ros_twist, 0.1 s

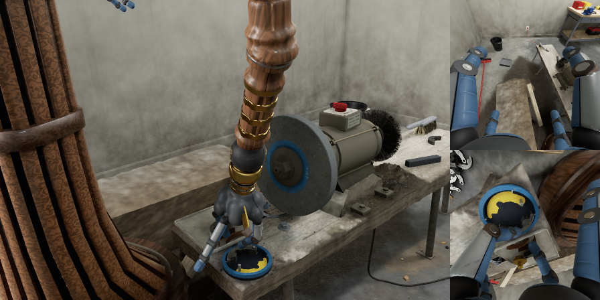R 157 -423 66, 16 25 -96, 18 94 27, 30, tips 0 -25 179, 143 0 160, 0 25 179, -146 0 157. L 641 195 726, 66 -56 -50, -13 -74 66, 195, tips 0 110 179, 110 0 179, 0 -110 179, -110 0 179. Base. Camera -606 -816 655, 82 44 -36, 45 -89 -6

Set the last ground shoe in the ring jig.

right_twist: {linear: {x: 0.098, y: 0.187, z: 0.072}, angular: {x: -0.46, y: 0.08, z: 0.63}}
right_gripper: {position: 0.030}
right_thumb: {thumb_x: 0.000, thumb_y: 0.000, thumb_z: 0.000}
right_index: {index_x: 0.000, index_y: 0.000, index_z: 0.000}
right_middle: {middle_x: 0.000, middle_y: 0.000, middle_z: 0.000}
right_ring: {ring_x: 0.000, ring_y: 0.000, ring_z: 0.000}
left_twist: {linear: {x: 0.000, y: 0.000, z: 0.000}, angular: {x: 0.00, y: 0.00, z: 0.00}}
left_gripper: {position: 0.195}
left_thumb: {thumb_x: 0.000, thumb_y: 0.000, thumb_z: 0.000}
left_index: {index_x: 0.000, index_y: 0.000, index_z: 0.000}
left_middle: {middle_x: 0.000, middle_y: 0.000, middle_z: 0.000}
left_ring: {ring_x: 0.000, ring_y: 0.000, ring_z: 0.000}
cmd_vel: {linear: {x: 0.000, y: 0.000}, angular: {z: 0.00}}
